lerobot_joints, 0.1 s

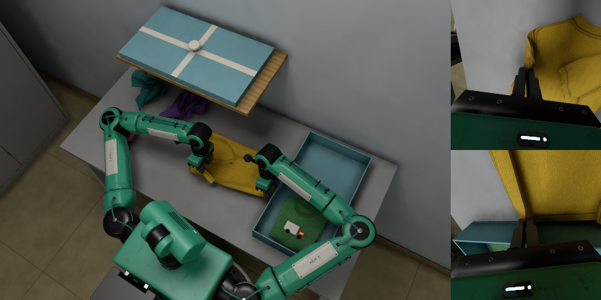R joints 102 33 -87 112 113 -102 -13, 458 -113 52, -20 -9 -98, 98 5 -20, 4. L joints 100 43 -79 122 115 -103 -7, 417 153 71, -16 1 -99, 99 0 -16, 4. Torso joints 385. Base. Camera -96 -393 1452, 39 32 -86, 52 -85 -8
{"right_j1.pos": 102.4, "right_j2.pos": 33.2, "right_j3.pos": -87.2, "right_j4.pos": 111.7, "right_j5.pos": 113.4, "right_j6.pos": -102.2, "right_j7.pos": -12.6, "right_grip.pos": 4, "left_j1.pos": 100.0, "left_j2.pos": 42.7, "left_j3.pos": -78.9, "left_j4.pos": 121.9, "left_j5.pos": 114.7, "left_j6.pos": -102.5, "left_j7.pos": -6.8, "left_grip.pos": 4, "t1.pos": 384.7, "forward.pos": 0.0, "left.pos": 0.0, "turn_left.pos": 0.0}

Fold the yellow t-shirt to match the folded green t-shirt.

{"right_j1.pos": 103.6, "right_j2.pos": 32.4, "right_j3.pos": -89.5, "right_j4.pos": 109.3, "right_j5.pos": 115.6, "right_j6.pos": -102.4, "right_j7.pos": -15.6, "right_grip.pos": 1, "left_j1.pos": 99.4, "left_j2.pos": 41.8, "left_j3.pos": -79.5, "left_j4.pos": 117.8, "left_j5.pos": 115.0, "left_j6.pos": -103.8, "left_j7.pos": -9.7, "left_grip.pos": 5, "t1.pos": 385.8, "forward.pos": 0.0, "left.pos": 0.1, "turn_left.pos": 0.0}
